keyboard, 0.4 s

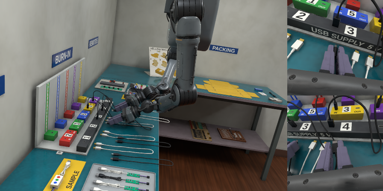R -71 560 1478, -85 50 -18, -20 1 98, 15. L -88 585 1342, -86 50 -7, -9 -2 100, 11. Base. Camera 605, 4 30 95, 99 -14 0

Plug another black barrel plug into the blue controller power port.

R> d2 r37 w11 k24 e16 l7 x14 L> d4 r58 s1 i26 q15 j2 x11
